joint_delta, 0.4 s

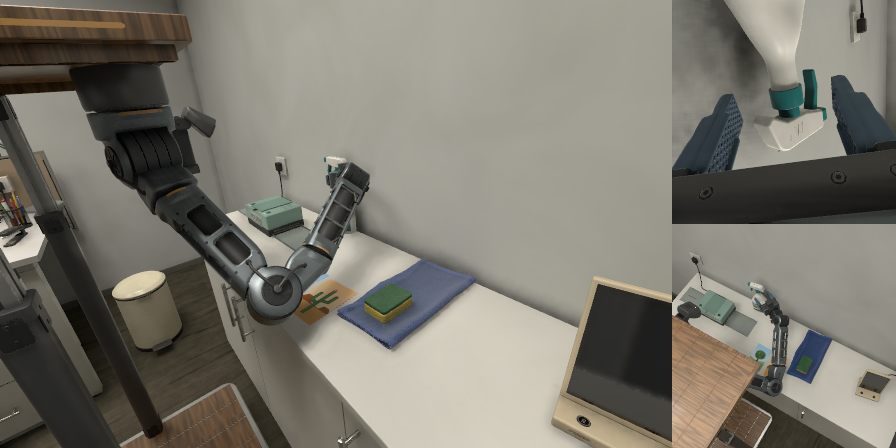R joints 75 47 -75 116 99 -54 -41, 833 22 212, 46 86 -22, -88 47 -1, 74. Torso joints 232. Camera 244 -777 471, 52 76 -39, 80 -60 -9

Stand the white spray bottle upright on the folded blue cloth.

R451491488485455548518473 T501
